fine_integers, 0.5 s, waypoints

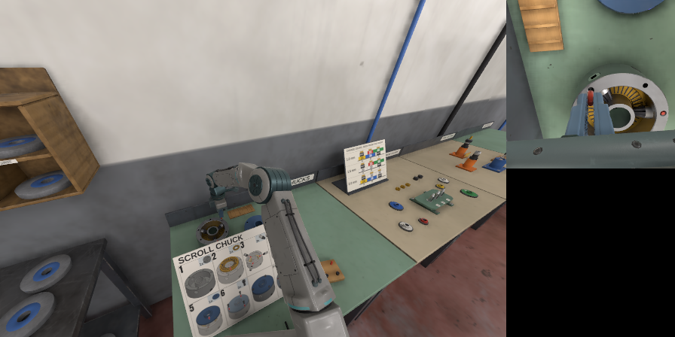R 634 264 112, 0 0 -100, -94 -35 0, 7. Base. Camera 13 144 772, 85 -6 -53, -7 -100 0
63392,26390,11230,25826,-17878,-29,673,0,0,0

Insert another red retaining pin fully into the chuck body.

63398,26439,8849,25822,-17877,-21,0,-2,0,3
